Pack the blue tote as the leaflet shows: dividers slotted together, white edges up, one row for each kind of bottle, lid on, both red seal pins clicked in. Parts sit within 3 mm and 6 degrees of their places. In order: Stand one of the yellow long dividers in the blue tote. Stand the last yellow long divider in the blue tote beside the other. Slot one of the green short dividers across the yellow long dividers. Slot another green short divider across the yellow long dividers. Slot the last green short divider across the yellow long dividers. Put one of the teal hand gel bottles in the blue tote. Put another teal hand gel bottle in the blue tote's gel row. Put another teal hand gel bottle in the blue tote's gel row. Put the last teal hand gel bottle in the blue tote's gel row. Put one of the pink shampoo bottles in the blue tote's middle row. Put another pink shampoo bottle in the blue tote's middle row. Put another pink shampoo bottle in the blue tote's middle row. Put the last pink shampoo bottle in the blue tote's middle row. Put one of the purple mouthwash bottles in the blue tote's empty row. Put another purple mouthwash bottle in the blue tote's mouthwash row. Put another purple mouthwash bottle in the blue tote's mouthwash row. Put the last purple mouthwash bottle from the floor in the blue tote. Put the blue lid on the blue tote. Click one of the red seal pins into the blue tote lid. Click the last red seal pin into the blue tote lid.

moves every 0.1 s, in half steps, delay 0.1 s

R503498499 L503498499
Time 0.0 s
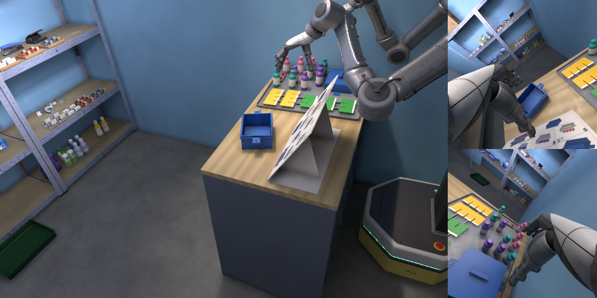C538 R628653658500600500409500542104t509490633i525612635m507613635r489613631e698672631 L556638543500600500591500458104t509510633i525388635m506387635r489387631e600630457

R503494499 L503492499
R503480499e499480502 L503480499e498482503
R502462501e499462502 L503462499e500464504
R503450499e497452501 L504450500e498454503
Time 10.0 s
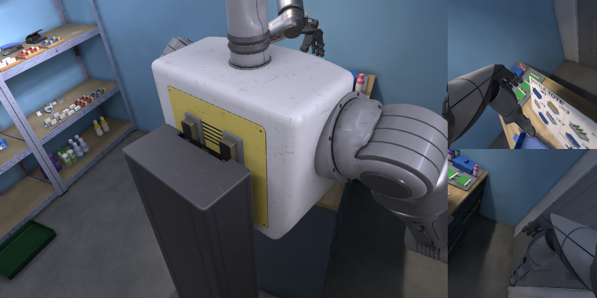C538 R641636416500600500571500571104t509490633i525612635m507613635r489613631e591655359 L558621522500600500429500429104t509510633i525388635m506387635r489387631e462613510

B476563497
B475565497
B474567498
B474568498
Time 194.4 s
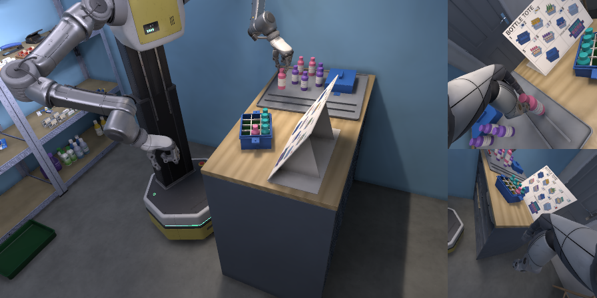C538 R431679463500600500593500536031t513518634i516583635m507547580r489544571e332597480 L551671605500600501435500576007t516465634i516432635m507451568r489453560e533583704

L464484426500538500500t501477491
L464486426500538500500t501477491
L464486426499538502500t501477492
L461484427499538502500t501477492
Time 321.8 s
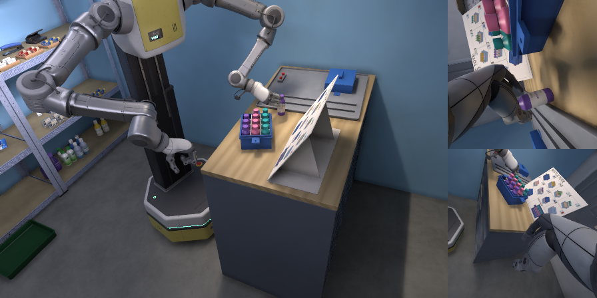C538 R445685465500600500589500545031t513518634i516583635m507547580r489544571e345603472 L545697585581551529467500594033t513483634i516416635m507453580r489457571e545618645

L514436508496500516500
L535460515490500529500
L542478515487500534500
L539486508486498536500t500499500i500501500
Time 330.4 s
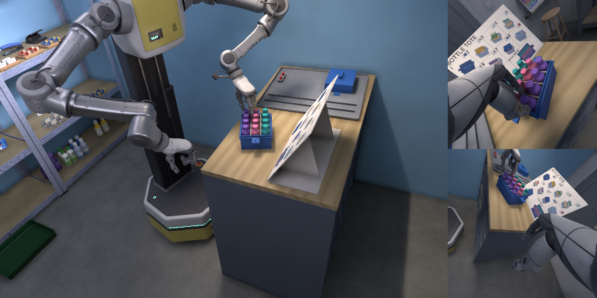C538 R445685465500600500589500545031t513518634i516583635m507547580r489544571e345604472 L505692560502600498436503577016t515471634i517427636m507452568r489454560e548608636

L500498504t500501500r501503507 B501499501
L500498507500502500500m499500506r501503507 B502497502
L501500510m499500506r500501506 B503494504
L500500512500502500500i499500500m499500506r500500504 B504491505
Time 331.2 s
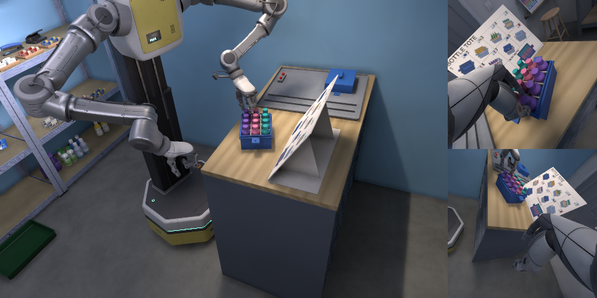C538 R447685459500600500588500548031t513518634i516583635m507547580r489544571e347604464 L505692560502600498437503577016t515472634i516426636m507453580r489457571e546607638

L502500520500504500500 B506486508
L502500520 B506487508
L502498517 B506488507
L503500515500502500500 B506489506
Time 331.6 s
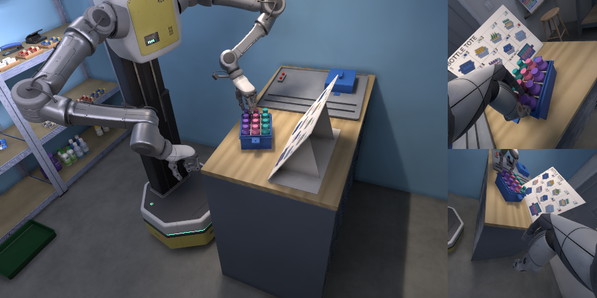C538 R449685454500600500587500550031t513518634i516583635m507547580r489544571e349604457 L505692560502600499436503577016t515472634i516426636m507453580r489457571e544606640

L501500514 B505490506
L501498510498502499500 B503493505
L499498509 B502495503
hold
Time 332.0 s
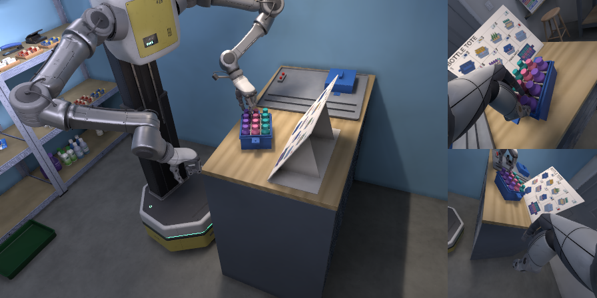C538 R450685452500600500586500551031t513518634i516583635m507547580r489544571e350604453 L505692560503600498436503577016t515472634i516426636m507453580r489457571e542606640

hold
hold
hold
hold
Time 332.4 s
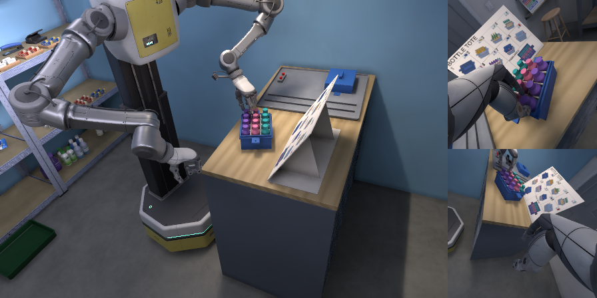C538 R450685452500600500586500551031t513518634i516583635m507547580r489544571e350604453 L505692560503600498436503577016t515472634i516426636m507453580r489457571e542606640

L509476505500498500500
L521454512500494500500t500498500i500503500
L552452525500492500500t500497499i500505499e508442542
L583466536500490500500t501491498i501510497m500500498r500500498e506430561
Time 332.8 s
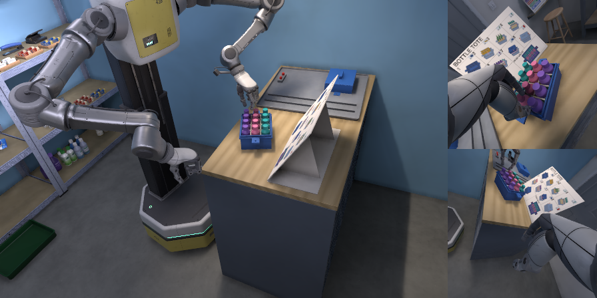C538 R450685451500600500586500551031t513518634i516583635m507547580r489544571e350604453 L511685563503600498433503575014t515470634i516428636m507453580r489457571e544599645

L600482543499490502500t500499500i500502500m500500501r500500499e499434571
L603496545499492502500i500498501m500500501r500500501e492448567
L605502546500492500500t499504501r500500501e489456559
L602504547500492500500
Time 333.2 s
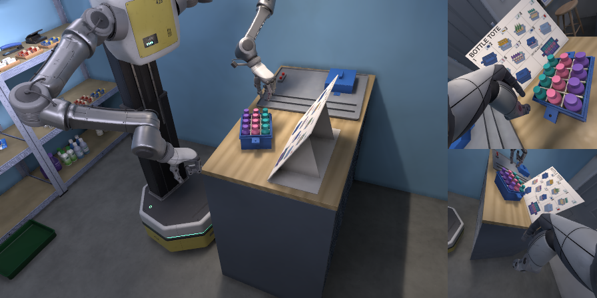C538 R450685452500600500586500551031t513518634i516583635m507547580r489544571e350604453 L533684572502600498429503570012t515469634i517430636m507453580r489457571e542586660

L600504551500490500500
L599502552500490500500
L601502553500492500500e488474532
L598504554500492500500e491480525
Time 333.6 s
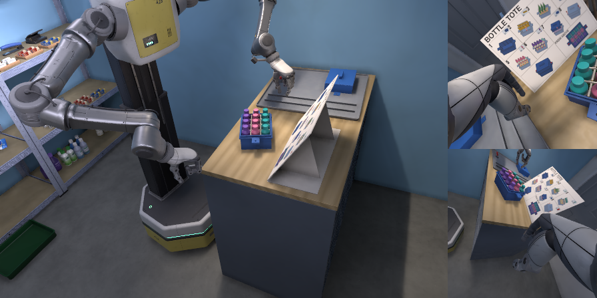C538 R450685452500600500586500551031t513518634i516583635m507547580r489544571e350604453 L555685582501600499424502565013t515470634i517429636m507453580r489457571e539580670

L597504556500490500500e492488523
L595504559500490500500e492490518
L593502563500492500500e492494518
L590502563500492500500e494498515
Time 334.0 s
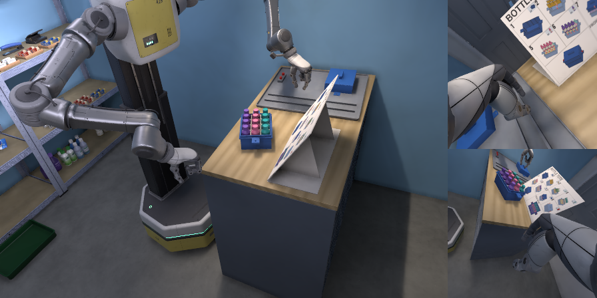C538 R450685452500600500586500551031t513518634i516583635m507547580r489544571e350604453 L576686595501600499420501560013t515470634i517429636m507453580r489457571e537578675

L591502566501490498500e497500505
L591502566499490497500e499504506
L588504567498492499500
L586504570500492500500
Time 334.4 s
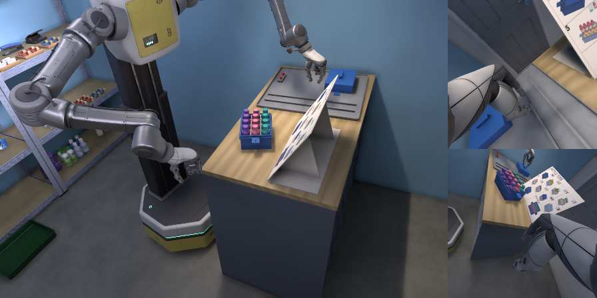C538 R450685452500600500586500551031t513518634i516583635m507547580r489544571e350604453 L596687609500600499417501555013t515470634i517429636m507453580r489457571e536578677

L583502573501490498500
L583502573501490498500
L581502576501490498500
L580502578501492498500
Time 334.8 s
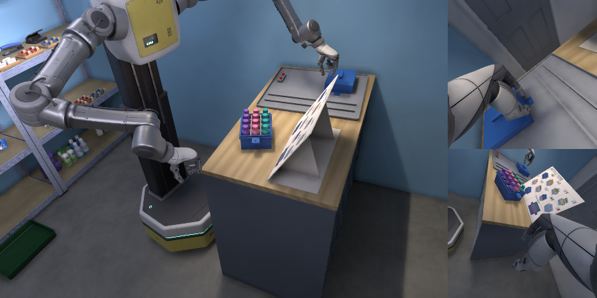C538 R450685452500600500586500551031t513518634i516583635m507547580r489544571e350604453 L615688625500600499413500549013t515470634i517429636m507453580r489457571e537582676

L578504577500492500500
L577508574500490500500
L566516566501490498500
L553524553502492497500
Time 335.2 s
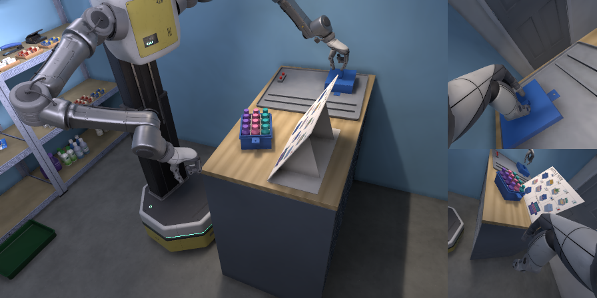C538 R451685452500600500586500551031t513518634i516583635m507547580r489544571e350604453 L631691641499600499410500544013t515470634i517429636m507453580r489457571e539591669

L533530535502494497500
L515532518503494499500
L503522506
hold
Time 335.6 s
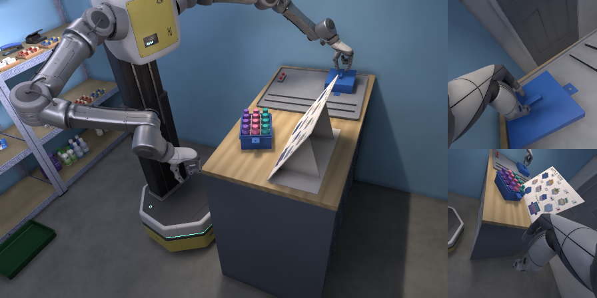C538 R451685452500600500586500551031t513518634i516583635m507547580r489544571e350604453 L637697646499600500409499540013t515470634i517429636m507453580r489457571e539603662

hold
hold
hold
hold
L494496499
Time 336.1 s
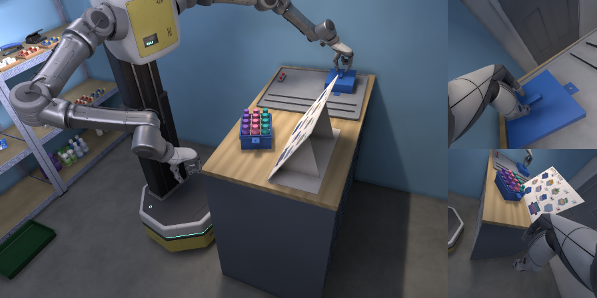C538 R450685452500600500586500551031t513518634i516583635m507547580r489544571e350604453 L637697646500600500408500540013t515470634i517429636m507453580r489457571e539603662

L492496498
hold
hold
hold
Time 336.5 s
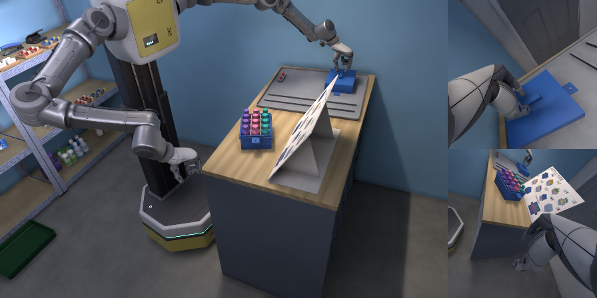C538 R450685452500600500586500551031t513518634i516583635m507547580r489544571e350604453 L636697645500600500408500540013t515470634i517429636m507453580r489457571e539602663

L497508498
L495518497
L494522499
L497518501t500499500i499502500
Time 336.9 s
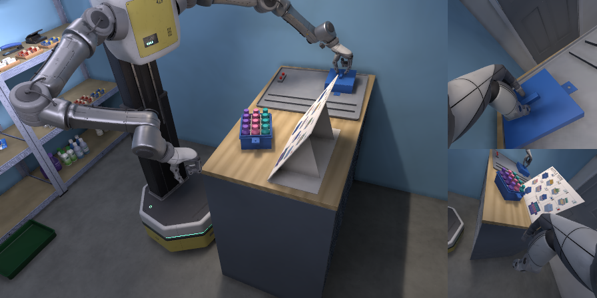C538 R451685452500600500586500551031t513518634i516583635m507547580r489544571e350604453 L636701645499600500409499540013t515470634i517429636m507453580r489457571e538606661

L497512501t501495500i500506500
hold
Li501506500
Lt501497501i501507500
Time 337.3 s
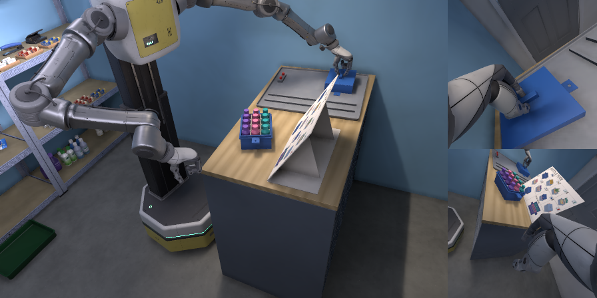C538 R450685452500600500586500551031t513518634i516583635m507547580r489544571e350604453 L636702645500600500408500540006t516465634i517435636m507453580r489457571e538610659

Lt501497501i501506500
Lt500496500i500504499
L493500500t500495498i501508497
L493496500t502485495i503517494m500500497r500500497
